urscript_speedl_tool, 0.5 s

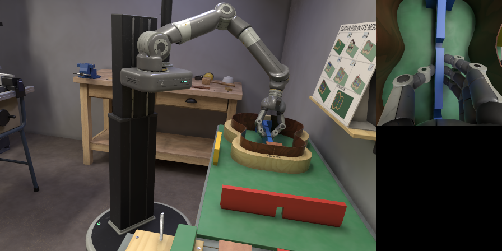R 396 423 1231, -14 92 -36, -98 -8 18, 14, tips 0 -20 176, 30 17 178, 0 17 178, -30 16 178. Base. Camera 1346, 2 32 95, 100 -7 0

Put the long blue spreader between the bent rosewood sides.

speedl(in_tool([0.000, 0.000, 0.000, 0.00, 0.00, 0.00]), a=5)
rq_move(190)
set_thumb([0.000, -0.026, 0.001])
set_index([0.000, 0.026, 0.001])
set_middle([0.000, 0.028, 0.000])
set_ring([0.000, 0.028, 0.000])
set_base([0.000, 0.000, 0.000])
